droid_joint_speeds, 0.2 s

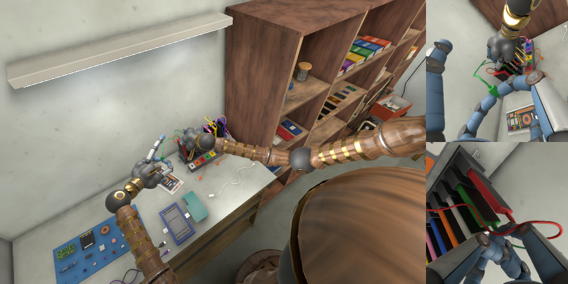R joints -3 29 -37 70 -22 -52 50, 890 37 178, 81 -1 -59, 59 1 81, 0, tips 0 33 117, 9 7 176, 1 -8 151, -10 7 176. L joints 72 26 -68 90 90 -65 20, 741 236 289, 51 -80 -31, -84 -54 0, 10, tips 0 15 161, 116 0 177, 0 -15 161, -129 0 171. Torso joints 642. Base. Camera 138 368 1020, 55 -38 -74, -59 -81 -3

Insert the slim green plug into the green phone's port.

[0.00, 0.01, 0.01, 0.05, 0.02, -0.05, -0.03, 1.00, 0.000, 0.000, 0.000, 0.000, 0.000, 0.000, 0.000, 0.000, 0.000, 0.000, 0.000, 0.000, 0.00, 0.00, 0.00, 0.00, 0.00, 0.00, 0.00, 1.00, 0.000, 0.000, 0.000, 0.000, 0.000, 0.000, 0.000, 0.000, 0.000, 0.000, 0.000, 0.000, 0.000, 0.000, 0.000, 0.00]
